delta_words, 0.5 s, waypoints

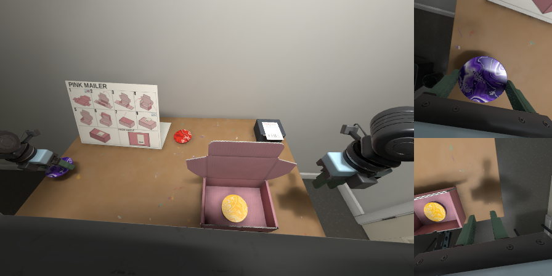R 326 389 162, 0 100 0, 100 0 -1, 30. L -618 535 297, 1 99 17, 100 0 -4, 93. Base. Camera 1371, 0 76 64, 100 0 0

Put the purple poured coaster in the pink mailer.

R away 1 L right 20 up 40 tipaway 0 close 9 B500500500
